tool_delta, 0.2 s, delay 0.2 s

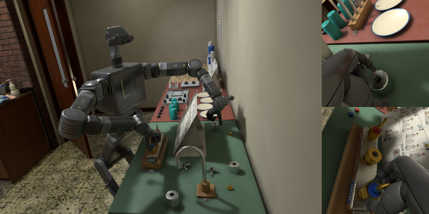R -119 642 1054, 0 100 0, 46 0 89, 18, tips 14 24 124, 16 69 126, 6 45 63, -10 42 56, -22 42 51. L 305 684 1369, 18 98 9, 46 0 -89, 40, tips 15 -9 124, 15 -85 125, 6 -44 74, -10 -40 66, -21 -39 60. Base. Camera 747, -4 36 93, 99 11 0

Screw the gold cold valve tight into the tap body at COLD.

R503498500500500569485t503512497i502482494m500500500r500501499l501499501 L500500500500500500501t500500500i500500500m500500499r500500500l500500500 B500500500
